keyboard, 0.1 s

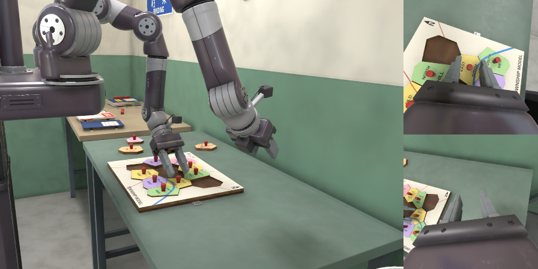R 159 239 800, 47 64 61, 79 0 -61, 42. L -64 371 997, 42 69 -59, -82 0 -58, 42. Base. Camera 431, 1 25 97, 100 -2 0

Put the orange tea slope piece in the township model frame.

L> a8 r4 w11 q2
